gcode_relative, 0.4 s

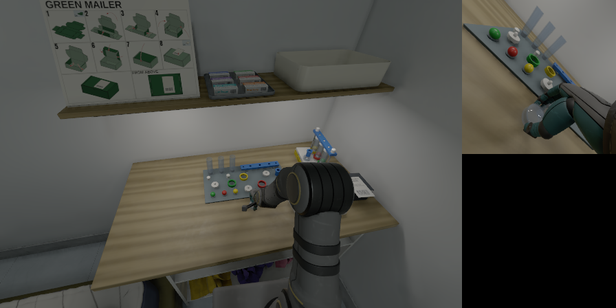R 485 -1 17, 0 0 -100, 100 0 0, 33, tips 13 16 104, 18 61 105, 3 62 105. Base. Camera 24 150 710, 76 -8 -64, -10 -99 0

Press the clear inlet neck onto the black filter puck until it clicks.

G91 G1 X0.4 Y-0.5 Z60.0 A0.0 B0.0 C-0.3 S18.0
M100 (thumb) 0.0 1.8 -0.7
M100 (index) -0.2 -4.2 -1.6
M100 (middle) -0.1 -3.7 -0.8
